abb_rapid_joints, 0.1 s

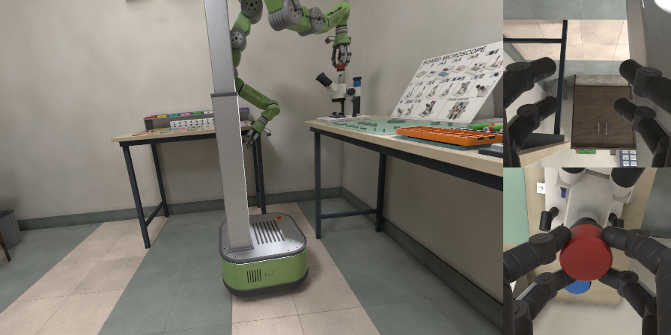R joints -35 31 46 37 118 150 60, 535 119 1117, 0 -1 -100, -6 100 -1, 22, tips 19 -19 145, 18 19 145, -18 15 145, -18 -16 145. L joints -9 -33 0 87 141 119 -128, -12 205 732, -67 7 -74, -11 -99 0, 50, tips 18 33 147, 18 -33 147, -18 -33 147, -18 33 147. Torso joints 841. Base. Camera -150 -1167 943, 11 96 -26, 99 -14 -8
T_ROB_R: MoveAbsJ [-35.0,31.2,45.7,36.6,117.6,150.2,59.6], vmax, fine, tool0;
T_ROB_R: g_MoveTo 21.7;
T_ROB_R: Set_thumb [19.4,-19.1,145.3];
T_ROB_R: Set_index [18.4,18.6,145.1];
T_ROB_R: Set_middle [-18.4,15.2,144.9];
T_ROB_R: Set_ring [-18.4,-16.3,144.6];
T_ROB_L: MoveAbsJ [-9.1,-32.7,0.2,86.9,141.3,119.1,-127.9], vmax, fine, tool0;
T_ROB_L: g_MoveTo 49.8;
T_ROB_L: Set_thumb [18.4,33.0,146.5];
T_ROB_L: Set_index [18.4,-32.8,146.9];
T_ROB_L: Set_middle [-18.4,-32.8,146.9];
T_ROB_L: Set_ring [-18.4,32.8,146.9];
Set_torso [841.5];
Set_base [0.0,0.0,0.0];

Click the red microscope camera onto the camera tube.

T_ROB_R: MoveAbsJ [-35.0,30.0,43.7,39.0,119.3,148.1,60.8], vmax, fine, tool0;
T_ROB_R: g_MoveTo 7.0;
T_ROB_R: Set_thumb [18.3,4.1,134.1];
T_ROB_R: Set_index [20.4,-15.4,126.1];
T_ROB_R: Set_middle [-16.4,-12.8,130.8];
T_ROB_R: Set_ring [-16.4,12.7,129.6];
T_ROB_L: MoveAbsJ [-9.2,-32.8,0.2,87.0,141.4,119.1,-127.8], vmax, fine, tool0;
T_ROB_L: g_MoveTo 50.2;
T_ROB_L: Set_thumb [18.4,32.9,146.5];
T_ROB_L: Set_index [18.4,-33.1,147.0];
T_ROB_L: Set_middle [-18.4,-33.1,147.0];
T_ROB_L: Set_ring [-18.4,33.1,147.0];
